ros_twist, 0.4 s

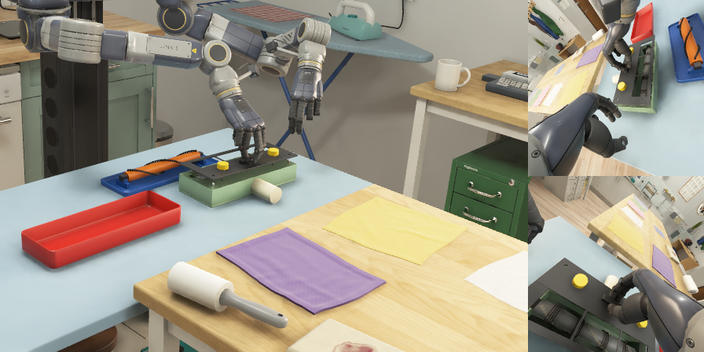R 620 -10 84, 1 0 -100, 100 -1 1, 7, tips 15 38 124, 24 60 125, 7 60 125, -10 43 56, -22 42 51. L 585 188 109, 0 1 -100, -61 79 0, 36, tips 15 -22 124, 24 -72 125, 6 -72 126, -10 -40 66, -21 -39 59. Base. Camera 1862 -1254 768, -64 67 -38, 70 71 7

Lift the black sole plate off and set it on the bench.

right_twist: {linear: {x: -0.050, y: -0.135, z: 0.000}, angular: {x: 0.00, y: 0.00, z: 0.00}}
right_gripper: {position: 0.000}
right_thumb: {thumb_x: 0.000, thumb_y: 0.000, thumb_z: 0.000}
right_index: {index_x: 0.000, index_y: 0.000, index_z: 0.000}
right_middle: {middle_x: 0.000, middle_y: 0.000, middle_z: 0.000}
right_ring: {ring_x: 0.000, ring_y: 0.000, ring_z: 0.000}
right_little: {little_x: 0.000, little_y: 0.000, little_z: 0.000}
left_twist: {linear: {x: 0.000, y: 0.000, z: 0.000}, angular: {x: 0.00, y: 0.00, z: 0.00}}
left_gripper: {position: 0.035}
left_thumb: {thumb_x: 0.000, thumb_y: 0.000, thumb_z: 0.000}
left_index: {index_x: 0.000, index_y: 0.000, index_z: 0.000}
left_middle: {middle_x: 0.000, middle_y: 0.000, middle_z: 0.000}
left_ring: {ring_x: 0.000, ring_y: 0.000, ring_z: 0.000}
left_little: {little_x: 0.000, little_y: 0.000, little_z: 0.000}
cmd_vel: {linear: {x: 0.000, y: 0.000}, angular: {z: 0.000}}
